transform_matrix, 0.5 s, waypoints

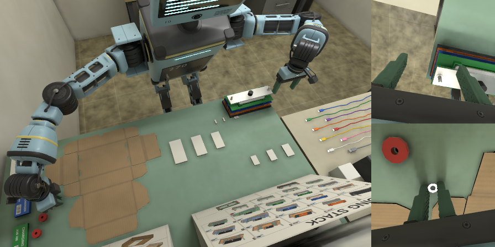R 500 -692 12, 0 0 -100, -98 -19 0, 14. L 422 337 138, 0 0 -100, -8 -100 0, 80. Base. Camera 849 -302 867, -49 19 -85, 37 93 0
right matrix: 0.188 -0.982 0.000 0.500 -0.982 -0.188 0.000 -0.692 0.000 0.000 -1.000 0.012; gripper: 0.014
left matrix: 0.997 -0.081 0.003 0.422 -0.081 -0.997 0.000 0.337 0.003 0.000 -1.000 0.138; gripper: 0.080
base: 0.000 0.000 0.000

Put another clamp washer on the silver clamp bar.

right matrix: 0.192 -0.981 -0.003 0.500 -0.981 -0.192 0.005 -0.692 -0.006 0.002 -1.000 0.045; gripper: 0.012
left matrix: 0.997 -0.082 -0.004 0.422 -0.082 -0.997 0.002 0.337 -0.004 -0.002 -1.000 0.138
base: 0.000 -0.001 0.000
